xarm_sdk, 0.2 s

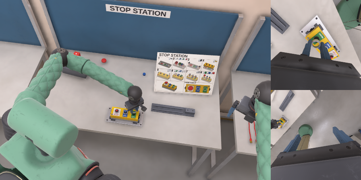R 605 -534 647, 0 0 -100, 0 -100 0, 110. L 622 10 110, 0 0 -100, -91 40 0, 29. Base. Camera 1 -429 1525, 45 31 -84, 59 -80 2
right.set_servo_cartesian([605.1, -533.8, 647.1, -179.9, 0.1, 0.0])
right.set_gripper_position(850)
left.set_servo_cartesian([621.8, 9.7, 110.0, 179.8, -0.2, -113.9])
left.set_gripper_position(224)
base.move(0.0, 0.0, 0.0)

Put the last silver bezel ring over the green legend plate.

right.set_servo_cartesian([604.5, -532.2, 648.0, -179.9, 0.1, 0.0])
left.set_servo_cartesian([622.3, 9.9, 102.7, 180.3, 0.0, -113.0])
left.set_gripper_position(150)
